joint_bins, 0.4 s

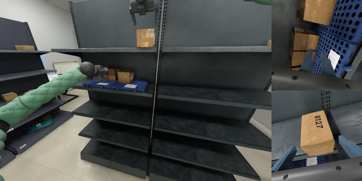R joints 133 14 -86 85 -105 89 71, 769 129 1499, 85 0 -53, 0 -100 0, 109. L joints 67 69 -43 115 -130 66 -48, 828 464 1155, 91 0 -42, -42 0 -91, 21. Torso joints 538. Camera 151 28 1335, 90 23 -38, 24 -97 0

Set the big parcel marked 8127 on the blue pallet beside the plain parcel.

123 130 122 137 124 122 136 253 128 128 128 128 128 128 128 49 128
